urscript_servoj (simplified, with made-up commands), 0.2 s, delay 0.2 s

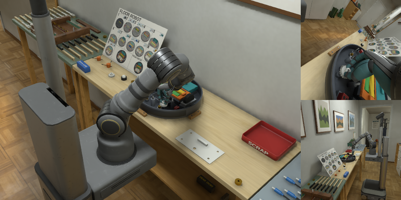R joints 48 35 58 116 11 41 -95, 408 121 77, 1 0 -100, -1 100 0, 8, tips 12 28 104, 18 50 105, 3 48 105. Torso joints 558. Base. Camera -392 -712 922, 53 61 -59, 76 -65 1
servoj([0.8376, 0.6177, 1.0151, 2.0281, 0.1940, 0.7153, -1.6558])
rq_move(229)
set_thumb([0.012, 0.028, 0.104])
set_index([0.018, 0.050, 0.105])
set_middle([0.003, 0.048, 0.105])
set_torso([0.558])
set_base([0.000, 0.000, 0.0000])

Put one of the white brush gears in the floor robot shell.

servoj([0.8152, 0.6529, 0.9872, 2.0310, 0.1758, 0.6822, -1.6641])
rq_move(255)
set_thumb([0.012, 0.034, 0.103])
set_index([0.018, 0.048, 0.104])
set_middle([0.003, 0.044, 0.104])
